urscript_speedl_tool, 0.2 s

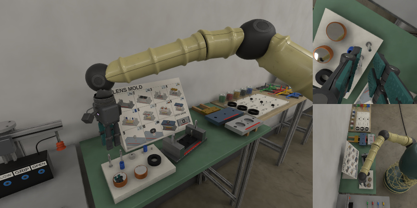R -171 335 464, 0 100 0, -69 0 73, 24. Camera 475, -1 38 92, 100 2 0

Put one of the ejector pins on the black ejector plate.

speedl(in_tool([0.094, 0.033, 0.034, 0.00, 0.00, 0.00]), a=5)
rq_move(200)
